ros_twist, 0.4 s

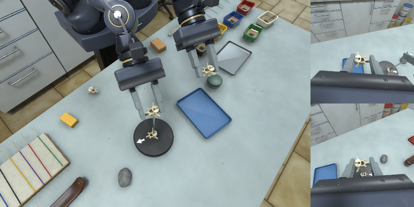R 658 -290 208, 72 -25 -65, -32 -95 0, 39. L 678 -107 239, 78 -26 -57, -32 -95 0, 39. Camera 815 -429 611, -36 35 -87, 68 74 2

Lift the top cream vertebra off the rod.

right_twist: {linear: {x: 0.001, y: 0.000, z: -0.130}, angular: {x: 0.00, y: 0.00, z: 0.00}}
right_gripper: {position: 0.034}
left_twist: {linear: {x: 0.001, y: 0.001, z: 0.000}, angular: {x: 0.00, y: 0.00, z: 0.00}}
left_gripper: {position: 0.034}
